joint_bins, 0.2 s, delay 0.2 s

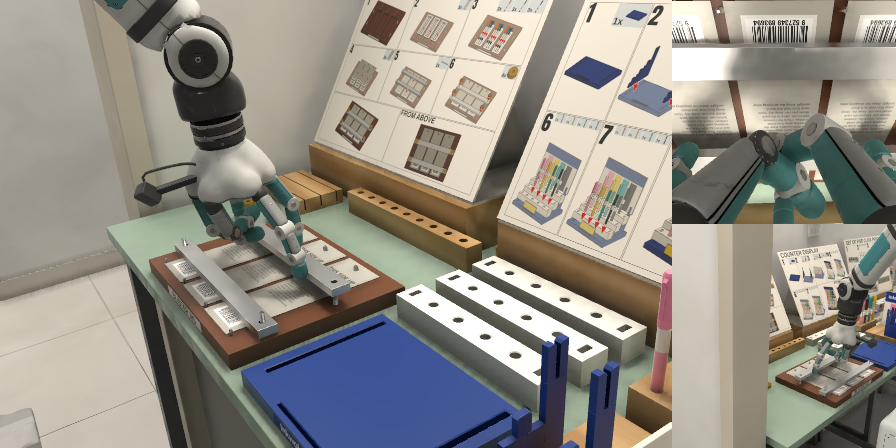R joints 18 13 128 5 34 -58, 466 -121 52, 9 2 -100, 81 58 9, 101, tips 0 30 97, -16 5 113, 48 68 148, -37 51 152, -83 -26 146. Torso joints 571. Base. Camera 205 -822 392, 45 81 -39, 85 -52 -9

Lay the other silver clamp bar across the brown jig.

127 131 128 128 124 128 138 128 128 128 128 128 128 128 128 128 128 128 128 128 128 128 128 128 128 128
